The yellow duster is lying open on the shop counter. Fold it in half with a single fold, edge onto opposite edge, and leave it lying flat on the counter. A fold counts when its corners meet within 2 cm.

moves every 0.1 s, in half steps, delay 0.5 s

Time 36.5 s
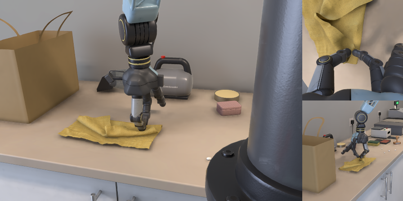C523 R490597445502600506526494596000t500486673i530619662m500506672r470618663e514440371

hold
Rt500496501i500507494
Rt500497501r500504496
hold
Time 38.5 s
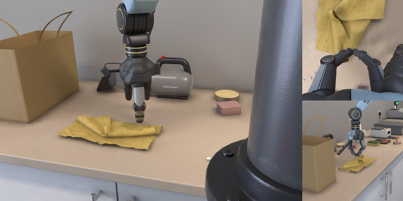C523 R487592449500600497491503600000t500489675i530623658m500508678r470621660e522441376

R497520499t500502499i500500499r500500499
R499518498498500501500i500504497r500497502
R500514500i500508494r500497502
R501508502
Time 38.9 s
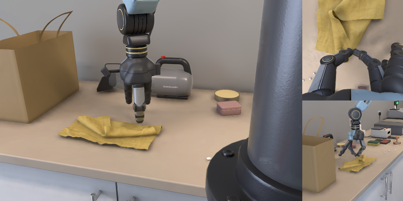C523 R487592449500600497491503600000t500489675i530613666m500508678r470609669e522442377

R500502500t500506498m500491496r500501499
Rt500511495i500503498m500484492r500498501
Rt500514494i500500499m500480490r500493504
Rr500492505
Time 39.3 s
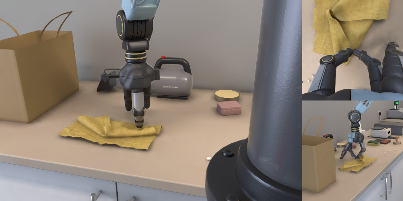C523 R487596448501600495491505599000t500488675i530608670m500508678r470611668e521445378

R501500497t500505497i500502499m500490494r500498501
R500500496503500501500t500485501i500510492m500512500r500511493
R501500493t500471501i500511492m500531501r500516489
R501500491504500500500t500472502m500534502r500516489
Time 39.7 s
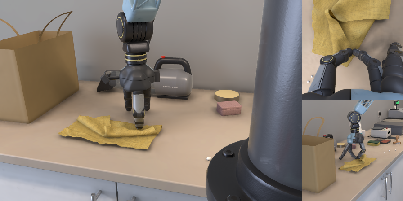C523 R487597449501600494491506599000t500489675i530612667m500507677r470610668e521446379

R501500491t500467500r500512491
R501502491t500474498i500505496m500515500
R501502493t500479498i500505495m500509500
R502502495t500496500i500505495m500508500
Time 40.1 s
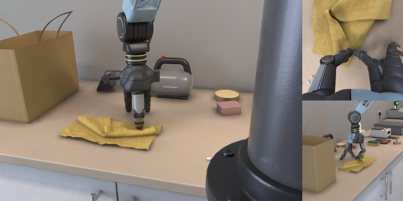C523 R487597448500600495491505599000t500488674i530611668m500508676r470606670e521446379

R502500495502500499500t500506501i500505496m500507500
R501500493t500509501
R501500493
R501500493m500501501
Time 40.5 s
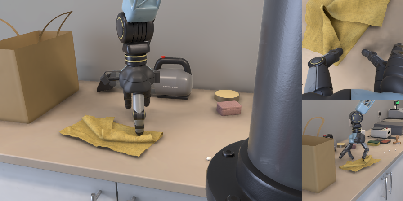C523 R487597447500600497491503600061t500455676i530619662m500539678r470624658e521444377

R501500493i500503497m500499501
R501500491m500498501
R501502491m500496500
R501502493i500504497m500495500
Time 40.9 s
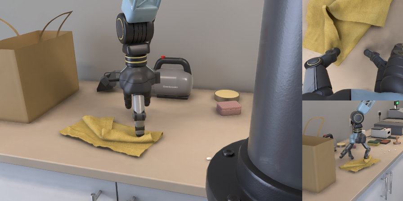C523 R487597445500600498491502600071t500452676i530621660m500546677r470625657e520443376

R501502493500500500500m500495500
R501502491i500502498m500495500
R501500491m500495500
R501500491
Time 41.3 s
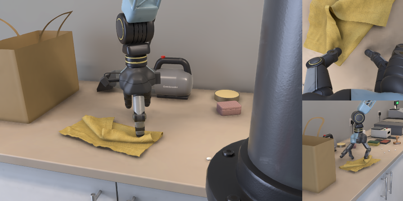C523 R487597444500600498491502600070t500455676i530623659m500548678r470625657e520442376

R501500493m500497500
R501500493m500499500
R501500493m500500499
R501500493m500501500
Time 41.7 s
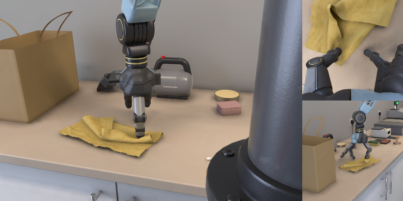C523 R487597443500600499491501600067t500455676i530625657m500545678r470625657e520441375

R501500493
R501500493
R501494487
R501486482
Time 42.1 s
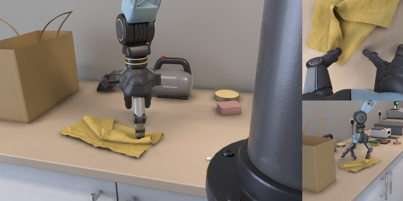C523 R487597441500600499491502600063t500455676i530625657m500541678r470625657e520440375

R501476480
R502470480
R502468480
R503470481
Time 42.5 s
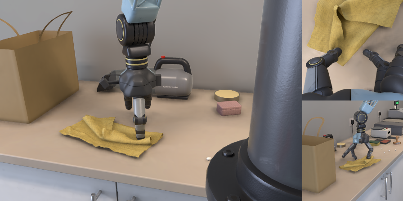C523 R488597440500600498491502600064t500455676i530625657m500543678r470625657e520439374

R502480488500502500500
R502492495
R500498500500500500500
hold
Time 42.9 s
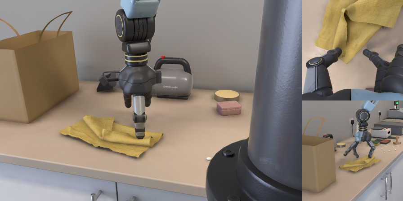C523 R488593436500600499491501600064t500455676i530625657m500542678r470625657e520435372

hold
R513496495500524500500t500503500m500497500
R524492490500550500500t500506500m500494500
R529490486500564500500t500509500m500490500
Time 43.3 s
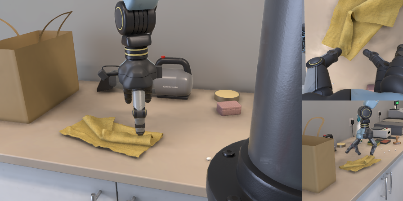C523 R488589434500600499492501600064t500455676i530625657m500542678r470625657e521431369

R525492487500564500500t500511500m500489500
R520496492500564500500t500512500m500488500
R516502496500560500500t500510500m500495500
R509516496500544500500t500505500m500495500
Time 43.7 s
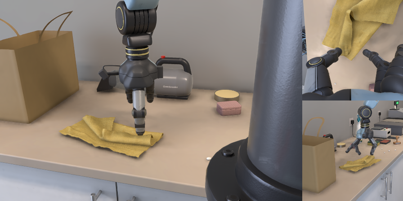C523 R489589434500600499496501600064t500455676i530625657m500542678r470625657e521430369

R506532498500524500500t500501500
R502536499500510500500t500503499i500498502m500491498r500499501
R500528500t500501500i500500499m500499500r500500499
R499522498500500500500t500503500i500499501m500495499r500499500
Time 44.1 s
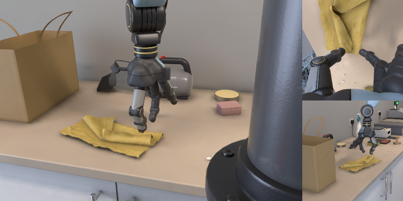C523 R494588431499600499545501589039t500467676i530625657m500529678r470625657e518427365

R500520500t500501501i500501499m500503501r500501499
R500514500r500505496
Rr500505496
hold
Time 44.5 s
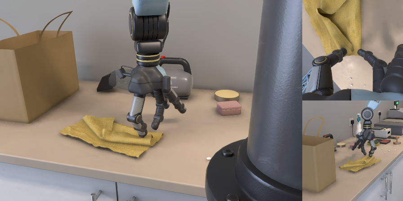C523 R495593431499600499560502580029t500471675i530624658m500523677r470624657e516430366

hold
hold
R499500498t500504500m500496500
R498500494498500501500t500506500m500495500
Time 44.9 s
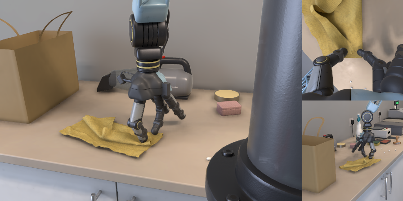C523 R495597431499600499559502580029t500472676i530624657m500524678r470623658e515433367

R498500494m500495500
R498500494498500501500t500506500m500495500
R496500495t500506500m500495500
R495500493t500506500m500495500
R496500495498500501500t500506500m500494500
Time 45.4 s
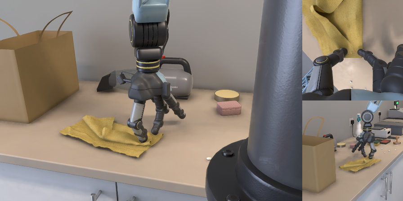C523 R495597431499600499559502580029t500472676i530624657m500525678r470623658e515433367

R498500494t500506500m500494500
R498500494t500506500m500494500
R497500493t500506500m500494500
Rt500506499m500494499
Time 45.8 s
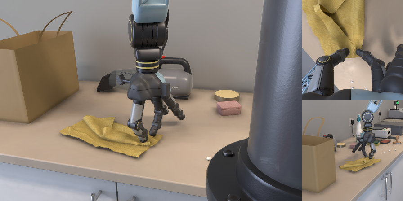C523 R494597430499600498559503580018t500479676i530624657m500519678r470623658e515433367

R498498496t500506499m500493499
R499494498t500506499m500493499
R498490496t500504498m500493497r500501499
R500482494t500510496i500495504m500484493r500498501
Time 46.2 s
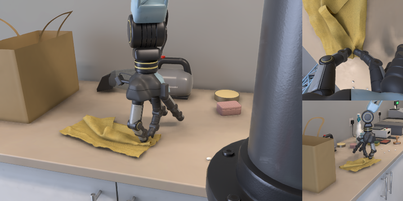C523 R493597429498600497559504580004t500486676i530624657m500513679r470623658e515433367

R500474489t500516493i500493506m500475488r500494505
R498468484t500517492i500493506m500473486r500492507
R497470482i500492506r500493505
R497482488i500492506r500494504
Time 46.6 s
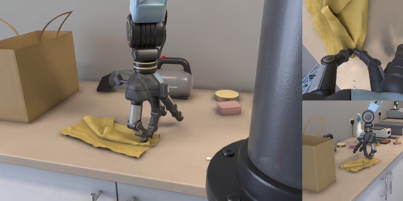C523 R492597428498600497559504580000t500489677i530624657m500511680r470623658e515433367

R500492496i500492506r500495503
Ri500492505r500493505
Ri500492505r500492505
Ri500492505r500494504
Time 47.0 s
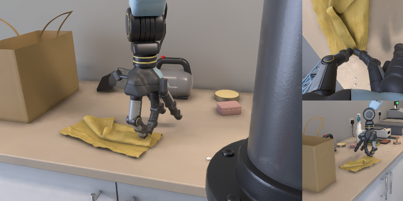C523 R492593426498600497559504580000t500490677i530620661m500511680r470617664e515429364

R500498494506492500500i500492505r500499500
R498492486518480497500i500493504r500499500
R495488476526470496500i500496502
R493488473530466494500r500496502
